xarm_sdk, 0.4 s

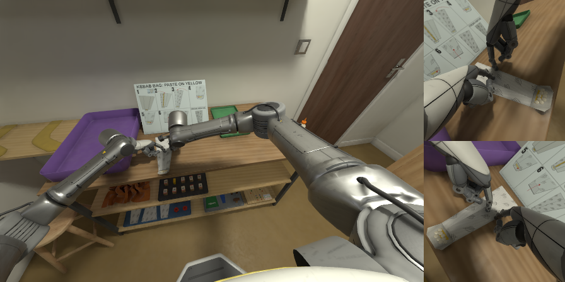R 655 37 30, -28 -9 -96, 90 33 -29, 0, tips 27 86 102, 32 123 129, 6 44 70, -11 40 64. L 662 166 12, -15 -9 -98, -78 62 6, 0, tips 27 -84 102, 31 -120 131, 5 -43 69, -10 -41 64. Base. Head -14 44. Camera 133 -18 604, 70 -17 -70, -24 -97 0
right.set_servo_cartesian([654.8, 37.1, 29.9, -163.2, -0.6, 109.8])
right.set_gripper_position(0)
right.move_thumb(27.3, 85.8, 101.6)
right.move_index(31.7, 123.4, 129.0)
right.move_middle(5.6, 43.6, 70.4)
right.move_ring(-10.8, 40.3, 63.9)
left.set_servo_cartesian([662.2, 166.2, 12.1, 176.6, -9.5, -127.6])
left.set_gripper_position(0)
left.move_thumb(27.1, -84.4, 101.9)
left.move_index(31.1, -119.6, 130.7)
left.move_middle(5.5, -43.2, 69.2)
left.move_ring(-10.3, -40.8, 63.6)
base.move(0.0, 0.0, 0.0)
head.move(-13.7, 44.1)

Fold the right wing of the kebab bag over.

right.set_servo_cartesian([651.6, 34.7, 19.4, -160.2, 0.0, 109.7])
right.move_thumb(27.0, 85.9, 102.3)
right.move_index(29.7, 112.2, 132.9)
right.move_middle(5.5, 43.0, 69.7)
right.move_ring(-10.8, 40.3, 63.8)
left.set_servo_cartesian([595.7, 171.2, 10.2, 175.9, -9.9, -127.7])
left.move_thumb(27.0, -84.6, 102.6)
left.move_index(30.7, -116.7, 131.7)
left.move_middle(5.7, -43.4, 68.7)
left.move_ring(-10.4, -40.4, 63.9)
base.move(-0.2, -0.1, 0.0)
